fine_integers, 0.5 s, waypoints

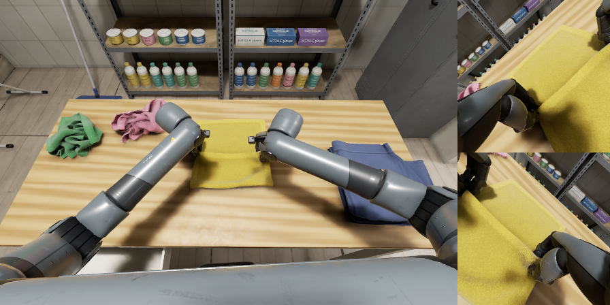R 500 -139 829, -34 2 -94, 94 9 -33, 0, tips 17 44 122, 24 57 125, 6 55 124, -13 50 121. L 532 91 830, -34 1 -94, -92 19 34, 0, tips 17 -45 121, 24 -56 124, 6 -55 124, -13 -51 121. Base. Head -3 58. Camera 119 -3 1486, 53 -3 -85, -5 -100 0
49988,-13948,82875,-19327,-21024,3084,0,1665,4370,12167,2434,5652,12474,560,5510,12415,-1280,4974,12126,53171,9125,82990,18251,-22073,-3319,0,1655,-4532,12059,2429,-5591,12440,560,-5467,12355,-1292,-5101,12091,0,0,0,-509,10127

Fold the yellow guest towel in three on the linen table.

49984,-13967,82874,-19329,-21024,3088,714,1670,3352,12414,2436,5772,12475,560,5816,12515,-1385,5728,12122,53288,9125,82963,18251,-22068,-3326,752,1653,-3345,12419,2431,-5818,12468,560,-5843,12508,-1394,-5769,12090,0,0,2,-508,10121
